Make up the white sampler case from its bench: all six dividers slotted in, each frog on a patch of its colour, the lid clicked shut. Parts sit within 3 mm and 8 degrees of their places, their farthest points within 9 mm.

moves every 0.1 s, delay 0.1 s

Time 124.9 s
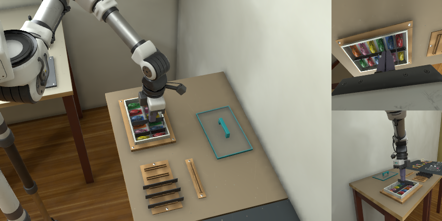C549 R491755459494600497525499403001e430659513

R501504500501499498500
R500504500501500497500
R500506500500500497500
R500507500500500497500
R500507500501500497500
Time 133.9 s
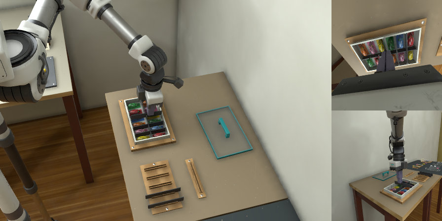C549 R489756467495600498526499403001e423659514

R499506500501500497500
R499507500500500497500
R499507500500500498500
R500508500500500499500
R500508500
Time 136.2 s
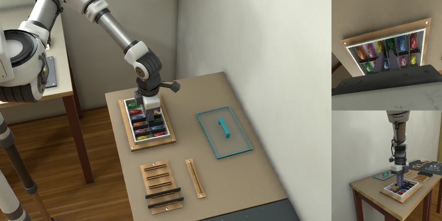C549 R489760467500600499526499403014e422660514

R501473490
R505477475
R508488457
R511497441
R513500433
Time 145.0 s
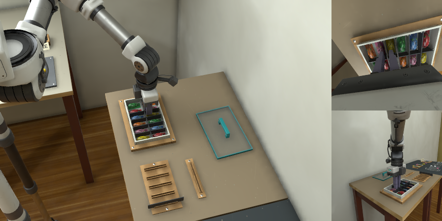C549 R487761474500600499525499403014e417660514

R500488500
R500479496
R501472490
R505476476
R509487458
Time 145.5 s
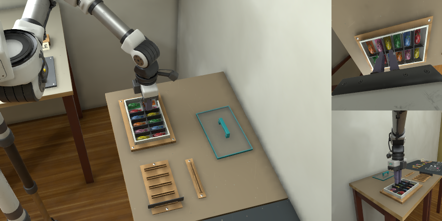C549 R488751470501600499525499403014e418654513

R512497442
R513500434
R514500430
R514500429
R514500429
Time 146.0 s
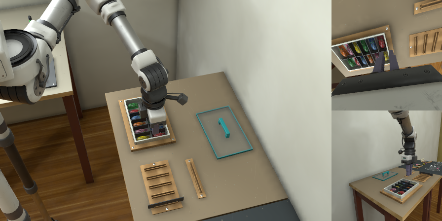C549 R495750437500600500525500403014e447657507

R514500430
R514501430e563516458
R514503430e559517453
R514508433e553518450
R513515438e546518449
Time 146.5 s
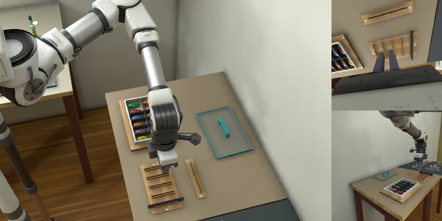C549 R502752402499600500526500403014e478664485

R510516452e533517459
R505512470
R503506487
hold
hold
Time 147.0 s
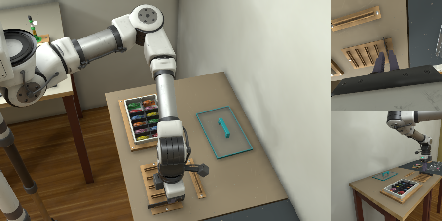C549 R505757388499600500526500403014e488670473

R500500500
hold
R500501500
R500505501
R500509501
R500510500
R500508500
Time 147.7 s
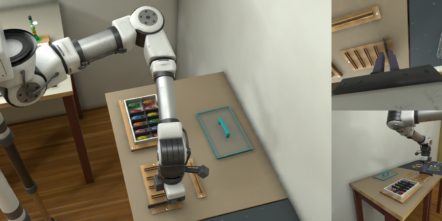C549 R505760388500600499525500403014e488671473

hold
hold
R500500500500500500486
hold
hold
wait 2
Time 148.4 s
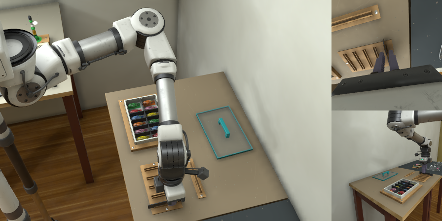C549 R505761388500600499525500403002e488672473

hold
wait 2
R500494500
R499487501
R499479504
R497477511
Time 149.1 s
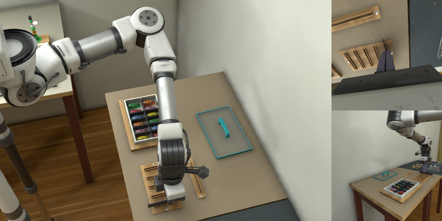C549 R504758389500600499525499403001e488669474

R495484527
R491493544
R489499557499500501500
R487500564499500502500
R486501567500500502500
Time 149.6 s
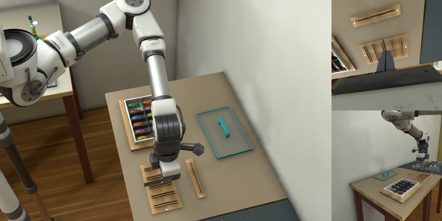C549 R501752407499600498525499403001e471663492

R486501567e442492542
R486501567500500502500
R486500567
R486500567500500502500
R486500566
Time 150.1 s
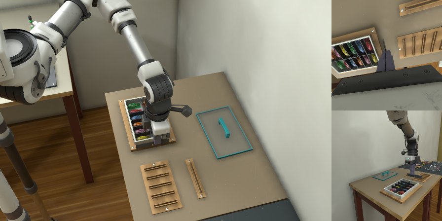C549 R494752441497600498525499403001e440658510

R487500567500500501500
R487501566500500501500
R488502561500500502500
R489504553
R493504536
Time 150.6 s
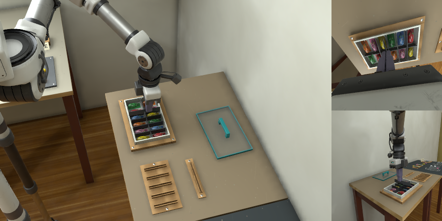C549 R487753473495600497525499403001e416655514

R496503520
R499502507
hold
hold
R500500500
